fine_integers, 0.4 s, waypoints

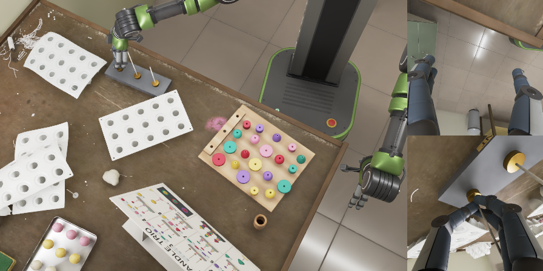R 391 -752 50, 43 -15 -89, 71 67 23, 0, tips 0 -2 142, 12 6 144, -12 2 144. L 627 163 94, 0 0 -100, -100 0 0, 126, tips 0 75 145, 12 -74 147, -12 -74 147. Camera 1074 -136 1357, -35 -16 -92, -28 96 -6
39116,-75188,5029,11126,24342,619,0,0,-221,14247,1151,629,14416,-1152,224,14363,62714,16259,9376,-22241,22184,38,12610,0,7519,14543,1151,-7409,14652,-1151,-7409,14653

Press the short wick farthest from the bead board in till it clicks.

39109,-75104,7300,11105,24447,444,2145,0,-2010,14527,1152,1848,14660,-1152,1714,14708,62684,16321,9389,-22219,22212,22,12610,0,7520,14542,1152,-7410,14652,-1151,-7410,14652
